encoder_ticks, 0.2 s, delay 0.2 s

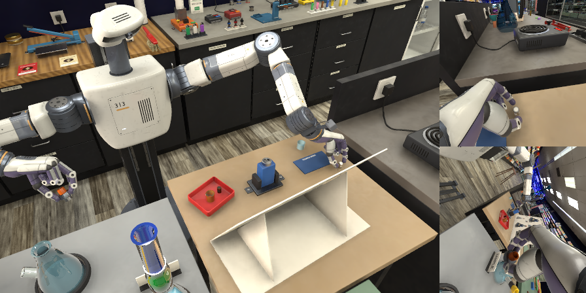R joints 83 89 -58 119 134 -65 -70, 421 -280 174, 45 22 -87, -6 98 21, 23, tips 16 28 124, 23 66 125, 6 66 125, -10 43 56, -22 42 51. L joints -49 121 29 93 59 -68 147, 607 551 24, 51 6 -86, 11 -99 0, 14, tips 15 -27 124, 15 -68 125, 7 -43 74, -10 -40 66, -21 -39 60. Torso joints 559. Base. Camera 1081 -159 743, -68 35 -64, 49 87 -4
2988,3066,1388,3402,3574,1308,1256,23,16,28,124,23,66,125,6,66,125,-10,43,56,-22,42,51,1487,3426,2381,3102,2723,1280,3719,14,15,-27,124,15,-68,125,7,-43,74,-10,-40,66,-21,-39,60,559,0,0,2048

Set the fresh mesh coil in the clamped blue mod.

2988,3066,1388,3402,3574,1308,1256,8,16,38,122,22,62,124,6,60,123,-10,43,56,-22,42,51,1480,3429,2382,3095,2722,1285,3720,14,15,-29,125,15,-66,125,7,-44,73,-10,-40,66,-21,-39,60,559,0,0,2048
